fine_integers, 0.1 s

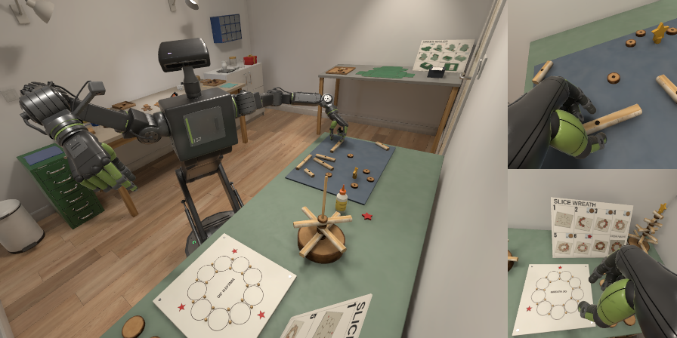R 519 -297 379, 1 43 -90, 100 0 1, 18, tips 15 23 124, 15 70 125, 6 43 75, -10 40 66, -21 39 60. L 195 670 51, 20 -38 -90, -91 -41 -3, 19, tips 14 -23 124, 15 -70 125, 6 -43 75, -10 -40 66, -21 -39 59. Base. Camera 1044 -236 671, -76 35 -55, 47 88 -9
51872,-29716,37923,-19845,-19810,-4599,1819,1486,2348,12412,1530,6987,12531,616,4347,7472,-965,4011,6604,-2124,3932,5962,19472,67030,5144,24106,-15681,5661,1883,1450,-2294,12430,1533,-7038,12535,632,-4316,7455,-962,-4046,6575,-2146,-3900,5938,0,0,0

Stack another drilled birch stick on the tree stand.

51860,-29721,37929,-19842,-19803,-4594,1788,1477,2371,12440,1514,7010,12533,611,4343,7477,-970,4009,6608,-2104,3935,5971,19712,67188,4744,24105,-15679,5667,1878,1465,-2288,12432,1484,-7076,12568,627,-4315,7463,-963,-4046,6584,-2127,-3902,5946,-9,22,2
